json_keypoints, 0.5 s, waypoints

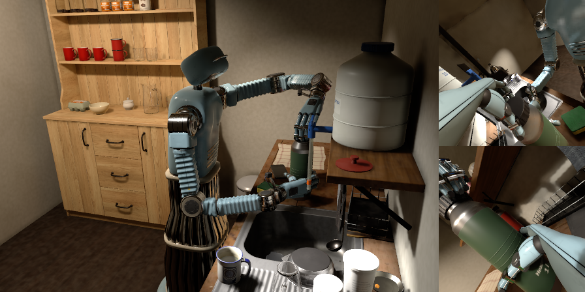R 476 40 102, -30 95 0, 95 30 4, 92, tips 16 34 128, 25 143 127, 7 143 127, -12 143 122, -27 150 107. L 488 36 287, 0 0 -100, 22 98 0, 74, tips 17 -44 128, 25 -134 127, 6 -134 127, -11 -131 122, -28 -133 106. Camera 615 -1447 795, -30 89 -35, 95 30 -3
{"right": {"points": [512.8, -74.4, 101.6, 422.8, 22.9, 99.9, 530.0, 57.0, 104.2], "thumb": [15.5, 33.8, 128.2], "index": [24.5, 142.9, 127.3], "middle": [6.8, 142.7, 127.5], "ring": [-11.5, 143.3, 121.6], "little": [-27.3, 149.7, 106.7]}, "left": {"points": [488.2, 36.2, 407.3, 498.2, 81.8, 287.2, 477.6, -10.1, 287.5], "thumb": [16.9, -43.6, 128.1], "index": [24.8, -134.3, 127.5], "middle": [6.2, -134.4, 127.3], "ring": [-11.3, -131.0, 122.1], "little": [-27.7, -133.5, 106.1]}}

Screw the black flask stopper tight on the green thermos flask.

{"right": {"points": [514.2, -75.2, 99.1, 431.1, 24.1, 97.6, 523.7, 53.9, 101.4], "thumb": [13.9, 47.7, 129.6], "index": [24.3, 127.4, 129.1], "middle": [6.5, 134.2, 128.3], "ring": [-11.8, 139.3, 122.0], "little": [-27.3, 149.5, 106.6]}, "left": {"points": [489.5, 36.3, 406.1, 500.7, 86.8, 285.8, 477.7, -15.2, 286.3], "thumb": [17.0, -37.4, 127.1], "index": [24.8, -139.8, 127.4], "middle": [6.2, -140.5, 127.3], "ring": [-11.3, -137.1, 122.1], "little": [-27.8, -139.6, 106.1]}}
